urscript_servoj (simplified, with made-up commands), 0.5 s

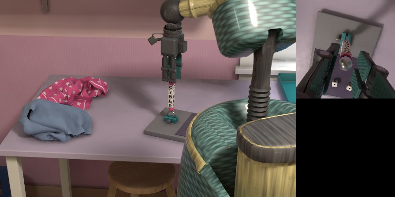R joints 136 24 51 97 -50 -73 6, 737 -60 203, 0 0 -100, 71 -70 0, 30. Torso joints 432. Camera -774 502 870, 86 -27 -43, -30 -95 -1
servoj([2.3661, 0.4260, 0.8908, 1.6934, -0.8691, -1.2731, 0.1134])
rq_move(188)
set_torso([0.432])

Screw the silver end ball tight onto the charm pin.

servoj([2.2369, 0.5010, 1.0798, 1.6940, -1.0113, -1.3916, -0.8765])
